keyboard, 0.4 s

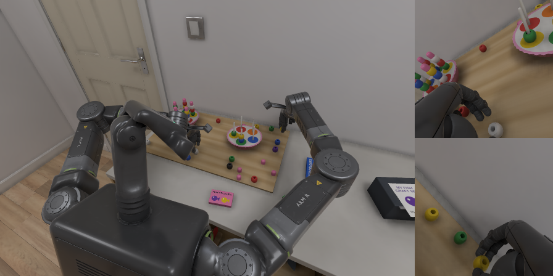R 304 592 753, 0 100 0, 22 0 97, 15, tips 16 33 123, 23 63 125, 6 64 124, -10 40 63, -21 39 57. L -94 593 663, 0 100 0, -20 0 -98, 30, tips 15 -24 125, 24 -69 126, 7 -70 125, -10 -40 66, -22 -40 59. Base. Camera 1403, -4 64 77, 100 7 0

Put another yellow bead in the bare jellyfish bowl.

R> a65 r57 s27 e10 x15 thumb -1 -7 3 index 1 1 1 middle 1 2 1 ring 0 0 -4 little 1 1 -3 L> x1
